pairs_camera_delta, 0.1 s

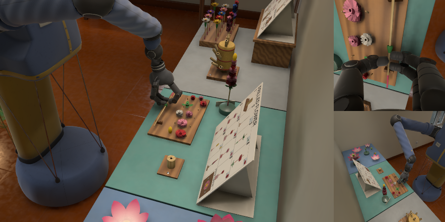R 8 -36 1578, 24 82 53, -91 0 41, 0, tips 0 -13 158, 15 10 160, -15 10 159. Camera 981, 1 -79 -62

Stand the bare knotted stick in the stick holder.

position x=-3 y=-5 z=-37 rotation rx=-5.1 ry=-1.3 rz=-4.0 grip=-1 thumb thumb_x=+0 thumb_y=+4 thumb_z=-3 index index_x=+0 index_y=-3 index_z=-2 middle middle_x=+0 middle_y=-3 middle_z=-2
